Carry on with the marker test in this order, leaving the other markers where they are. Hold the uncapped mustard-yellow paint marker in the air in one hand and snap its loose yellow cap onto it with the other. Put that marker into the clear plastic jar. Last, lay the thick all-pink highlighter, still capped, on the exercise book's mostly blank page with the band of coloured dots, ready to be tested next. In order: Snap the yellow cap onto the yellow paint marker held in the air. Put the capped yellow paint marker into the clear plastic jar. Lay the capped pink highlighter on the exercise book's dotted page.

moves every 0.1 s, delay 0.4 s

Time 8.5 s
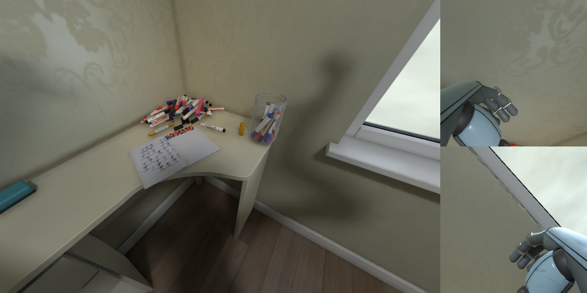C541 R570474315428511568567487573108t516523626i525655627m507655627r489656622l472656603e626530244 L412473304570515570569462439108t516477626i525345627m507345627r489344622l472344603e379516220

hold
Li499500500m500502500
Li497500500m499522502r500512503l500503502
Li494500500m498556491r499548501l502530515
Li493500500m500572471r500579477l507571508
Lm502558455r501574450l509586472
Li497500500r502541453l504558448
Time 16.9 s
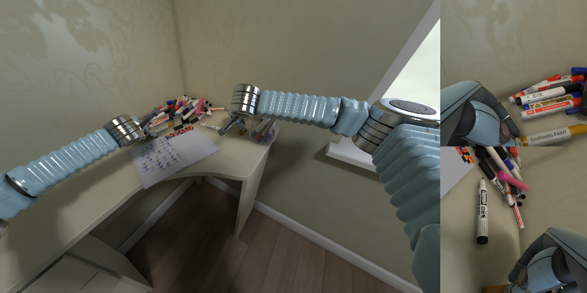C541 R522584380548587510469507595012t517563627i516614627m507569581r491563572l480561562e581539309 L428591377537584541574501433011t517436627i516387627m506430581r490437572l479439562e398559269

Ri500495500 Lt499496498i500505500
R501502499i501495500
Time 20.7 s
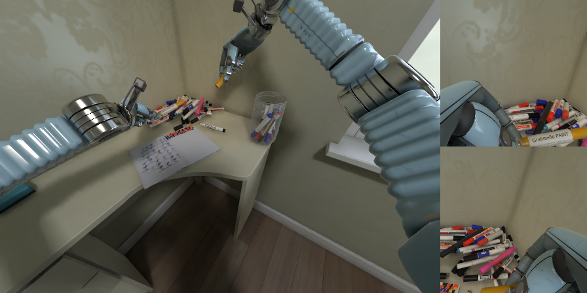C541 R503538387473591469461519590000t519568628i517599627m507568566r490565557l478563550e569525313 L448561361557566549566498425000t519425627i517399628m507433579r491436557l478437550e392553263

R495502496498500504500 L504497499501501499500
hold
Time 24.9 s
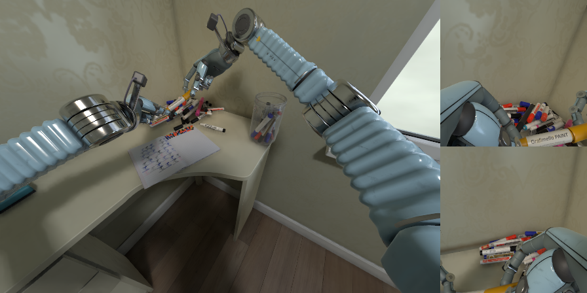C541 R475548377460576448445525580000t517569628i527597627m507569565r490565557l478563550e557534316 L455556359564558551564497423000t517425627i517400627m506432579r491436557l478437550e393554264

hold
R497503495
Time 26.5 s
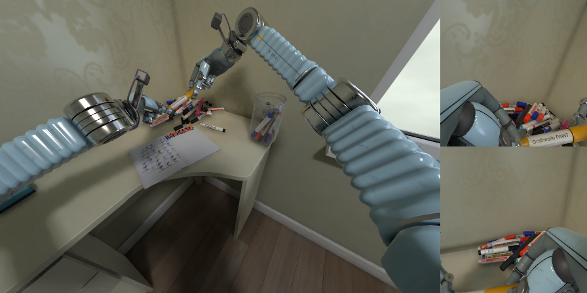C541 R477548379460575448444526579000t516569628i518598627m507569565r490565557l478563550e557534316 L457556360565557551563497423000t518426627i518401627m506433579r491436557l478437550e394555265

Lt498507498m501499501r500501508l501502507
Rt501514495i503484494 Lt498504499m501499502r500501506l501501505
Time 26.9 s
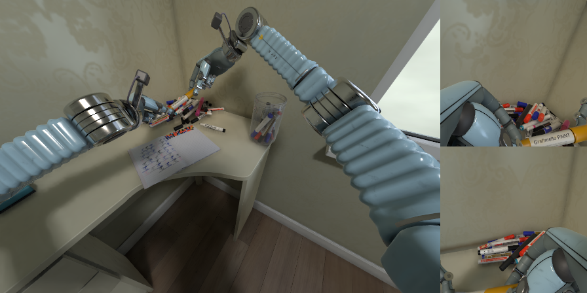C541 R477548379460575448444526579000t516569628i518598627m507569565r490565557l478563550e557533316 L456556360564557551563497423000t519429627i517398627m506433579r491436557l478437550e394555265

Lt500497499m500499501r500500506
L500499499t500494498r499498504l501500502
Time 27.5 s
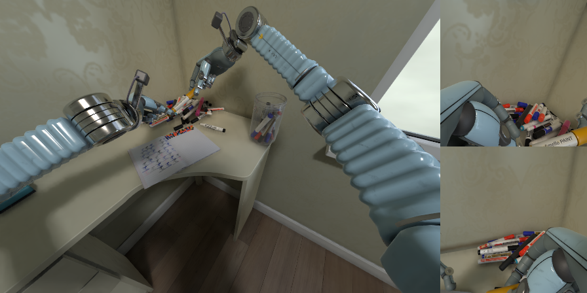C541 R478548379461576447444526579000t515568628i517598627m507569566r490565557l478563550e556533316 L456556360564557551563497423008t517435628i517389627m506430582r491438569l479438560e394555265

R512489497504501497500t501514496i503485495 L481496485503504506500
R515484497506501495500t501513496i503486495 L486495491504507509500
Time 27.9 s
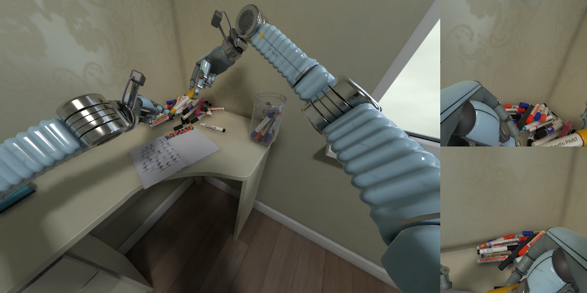C541 R478547379461576448445525579000t515568628i517598627m507569566r490565557l478563550e557533316 L454555358564557551564497423008t517434627i517389627m507430582r491437572l480439562e392554263

R521478496507501493500t501515495i502484494 L507498510507510514500e499496500
R521478496508501493500t501514496i502485495 L506497510507510514500
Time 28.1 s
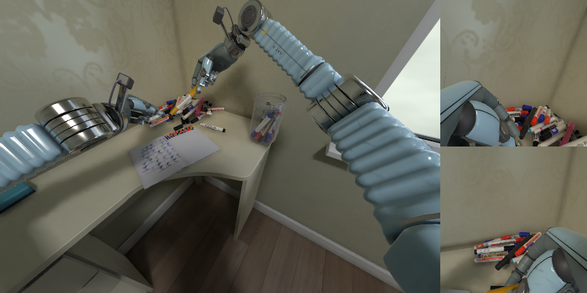C541 R481545378463579451446524581000t515568628i517598627m507569566r490565557l478563550e559532316 L450555355563559550561502421008t517434627i517389627m507430581r491437572l480439563e388553257

R522478496508501493500t501515495i502484494 L507497510506510513500
R521478496508501493500t502514496i503485495 L507497510506510513500m500501500
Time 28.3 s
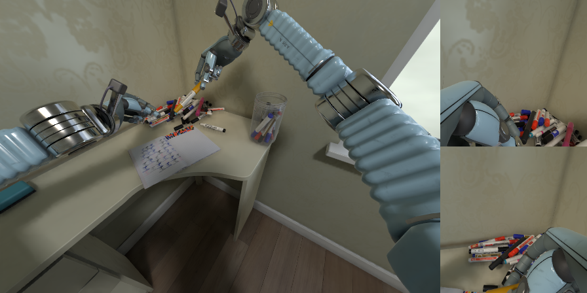C541 R485541378466583456448522582000t515568628i518598627m507569566r490565557l478563550e563529315 L449554354561562548555510417008t517434627i517389627m507430581r491437572l480439563e386550254

R521480496507502493500t501515495i503484494 L506497510507510514500t500499499
R521481496507502493500t501514496i503485495 L506498510507510514500
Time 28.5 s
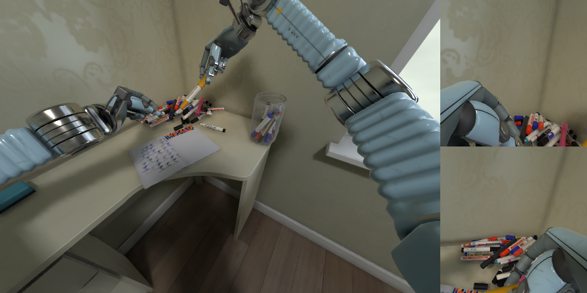C541 R489536377470587461450520584000t515568628i518598627m507569566r490565557l478563550e565526314 L450554357558566547547519414008t517434627i517389627m507430581r491437572l480439563e386549254

R521482496508501493500 L506498509506510513500
R521483495508501493500t501513496i502486495 L507497509506510513500
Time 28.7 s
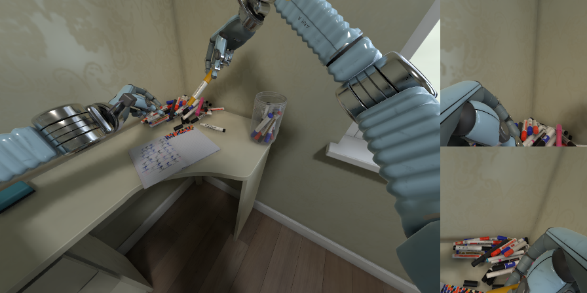C541 R494532377474591467452518586000t515568628i517598627m507569566r490565557l478563550e568523313 L452553359555570545538528412008t517434627i517389627m507430581r491437572l480439563e386548255

R521485495507501493500t501515495i502484494 L506497509507510513500m499500500
R521485496507501493500t501514496i502485495 L507497510507510513500
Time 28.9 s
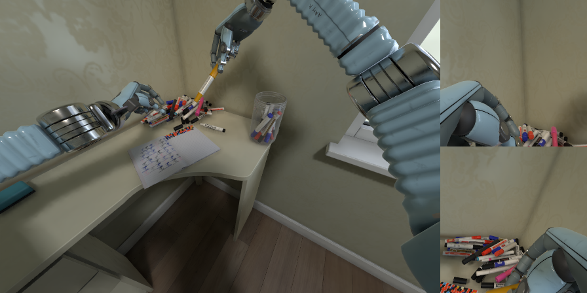C541 R499527376479594473454515587000t515568628i518598627m507569566r490565557l478563550e571520311 L453553361551574545527536411008t517434627i517389627m507430581r491437572l480439563e386548255

R521486497508501493500t502513496i503486495 L506498510506510513500
R520487496508501493500 L507498509506510513500t499501500
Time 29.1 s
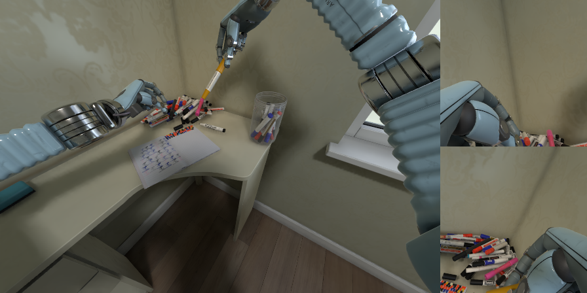C541 R504524376484596479455512589000t515568628i518598627m507569566r490565557l478563550e574518310 L454553363546577545516542411006t518433626i517389627m507430581r491437572l480439563e386546256

R521488496508501493500t502514496i503485495 L507497509507510514500
R521489495507501493500t501513496i502486495 L507497509506510514500m500501500
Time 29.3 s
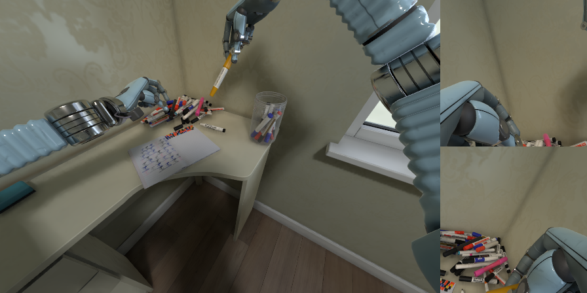C541 R509520375488598484457509590000t515568628i517598627m507569566r490565557l478563550e577516308 L455552366542579545505548412006t518432626i517389627m506430581r491437572l480439563e386545257

R521490496507502493500 L507498509506510513500t499500500m501501500
R520491496508502493500 L506498509506510513500
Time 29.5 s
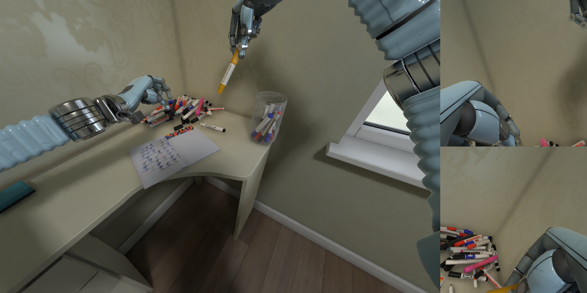C541 R514517375494599491458506591000t515568628i517598627m507569566r490565557l478563550e579514306 L457552368537581546493552415006t518432626i517389627m506430581r491437572l480439563e387543258

R520492496508501493500 L506498509506510513500
R521493496507501493500t501514496i503485495 L507497509507510513500
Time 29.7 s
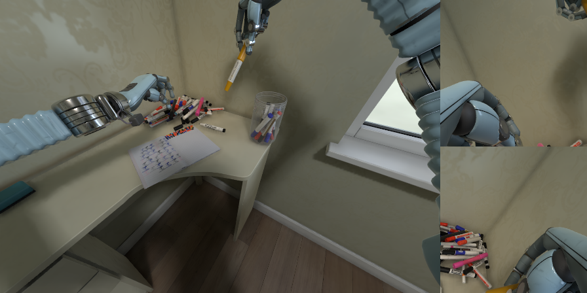C541 R518515375499600497459502591000t516568628i518598627m507569566r490565557l478563550e582513304 L458552370532582547481554418006t517433626i517389627m506430581r491437572l480439563e388540260

R521493496507501493500t501513496i502486495 L507498509507510513500
R521493496507501493500 L506499509506509514500
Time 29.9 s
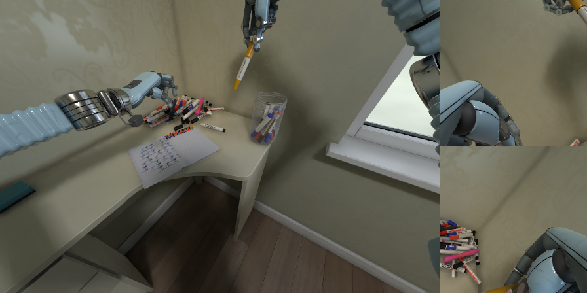C541 R523513374504600502460500592000t516568628i518598627m507569566r490565557l478563550e585512302 L459552372527583549469555423007t517433626i517389627m506430581r491437572l480439563e389536262

R521493496508502493500t501514496i502485495 L506498509506509514500
R520494496508501493500 L507498509506510513500
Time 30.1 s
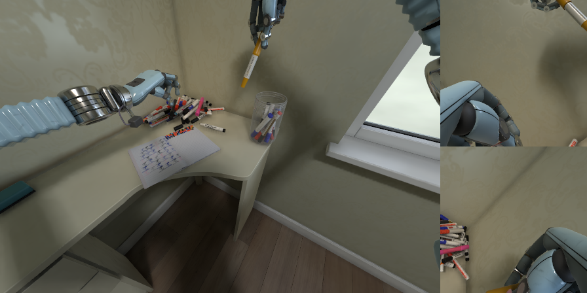C541 R528511373510599509461496592000t516568628i518598627m507569566r490565557l478563550e588512300 L460551375523583550457555428006t517433626i517389627m507431581r491437572l480439563e390531264

R520494496507501494500t501513496i503486495 L506498509506510513500
R518494496506501495500 L507499508506510514500
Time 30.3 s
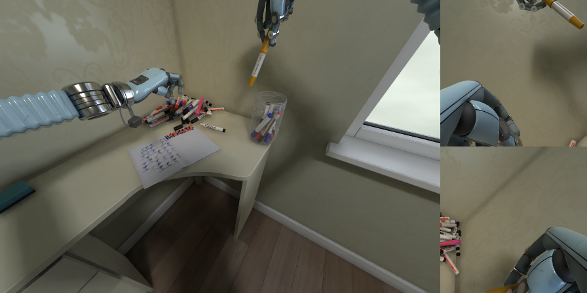C541 R533510373515598514462493592000t516568628i518598627m507569566r490565557l478563550e591512298 L462551377518583553446554435006t517433626i517389627m507431581r491437572l480439563e393526266

R514495497505501495500 L507498508506510514500
R510497498504501496500 L506499509506510514500t501500500m499500500
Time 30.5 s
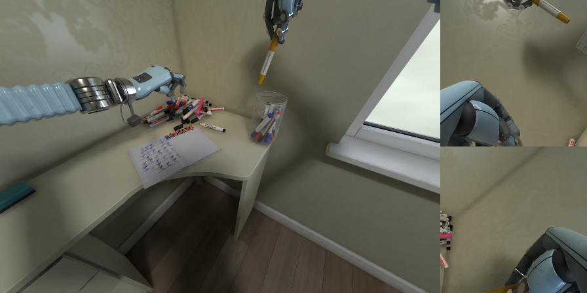C541 R538508372520596520462489592000t516568628i517598627m507569566r490565557l478563550e594512295 L463551379513582556436550442006t517433626i517389627m507431581r491437572l480439563e396520269

R508497499503501497500 L505499509506509514500t501500500
R505498499 L506499509506509513500t500500499
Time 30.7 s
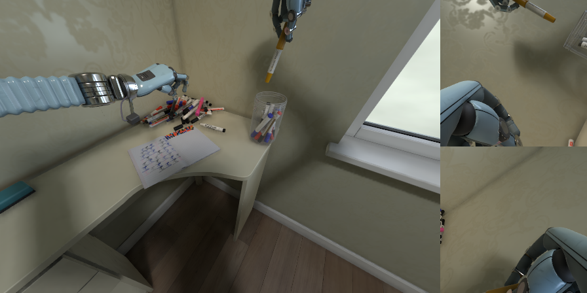C541 R542507372525594525462485592000t515568628i518598627m507569566r490565557l478563550e597512292 L464551381510580559427546450006t517433626i517389627m507431581r491437572l480439563e399516271

L507498509506510513500t499500500
L506499509506510514500
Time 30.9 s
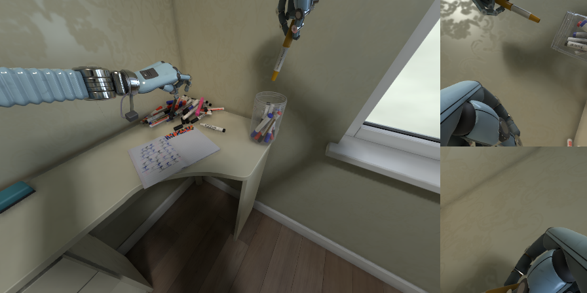C541 R546505372529591529462483591000t515568628i518598627m507569566r490565557l478563550e599512290 L465550383506578562419540458006t517433626i517389627m507431581r491437572l480439563e403512274

L506499509507510514500
L506499508507510513500t499500500m501501500
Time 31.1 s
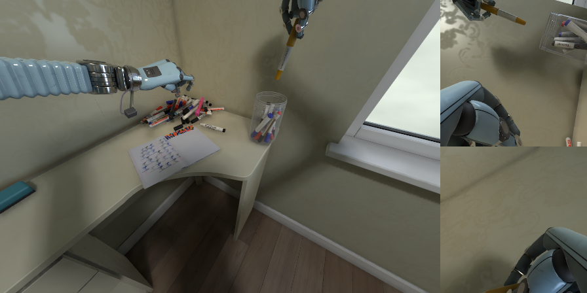C541 R548505371531590531463482591000t515568628i518598627m507569566r490565557l478563550e601512289 L466550386503576565412533466007t518433626i517389627m506431581r491437572l480439563e407510277

L506500509506510513500
L506499509506509514500
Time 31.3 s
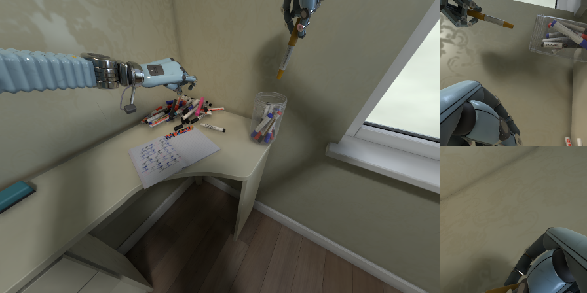C541 R548505371531590531463482591000t515568628i518598627m507569566r490565557l478563550e601512289 L468550388501573569407525474005t518432626i517389627m506430581r491437572l480439563e412509280

L506499509507509514500
L505499509506510513500
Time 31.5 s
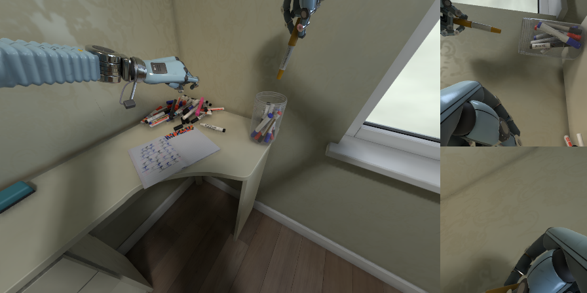C541 R548505371531590531463482591000t515568628i518598627m507569566r490565557l478563550e601512289 L469549390498569572403516483007t517433626i517389627m506431581r491437572l480439563e416509283

L505500509505509513500
L505499507505507511500
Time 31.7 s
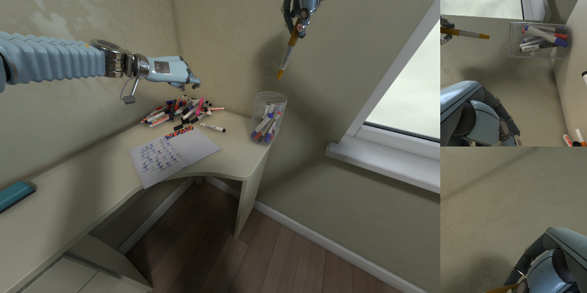C541 R548505371531590531463482591000t515568628i518598627m507569566r490565557l478563550e601512289 L470549392498565576401507491006t517433626i517389627m506431581r491437572l480439563e421510285

L503499505504505507500
L501500503502503504500
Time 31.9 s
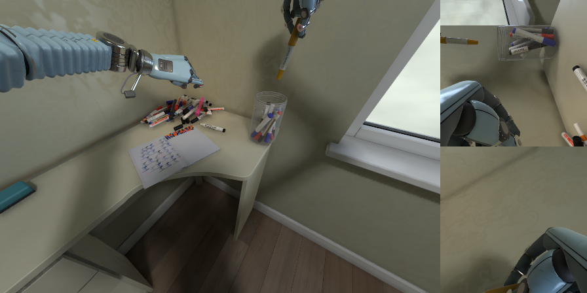C541 R548505371531590531463482591000t515568628i518598627m507569566r490565557l478563550e601512289 L471549395496561579400496498006t517433626i517389627m507431581r491437572l480439563e426510288

L501500501
Lm500499500
